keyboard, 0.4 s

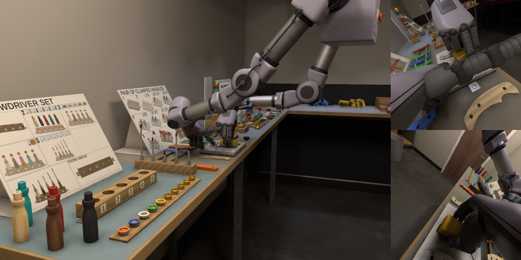R 143 302 1392, -1 100 0, -37 0 -93, 33, tips 11 20 124, 22 68 125, 5 69 125, -12 43 56, -28 40 51. L 32 339 1336, 20 96 -18, -37 -9 -92, 78, tips 122 -1 32, 31 -147 93, 5 -40 64, -11 -38 59, -27 -36 55. Base. Camera 1196, 0 18 98, 100 0 0

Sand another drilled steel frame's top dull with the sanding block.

R> x15 L> x15
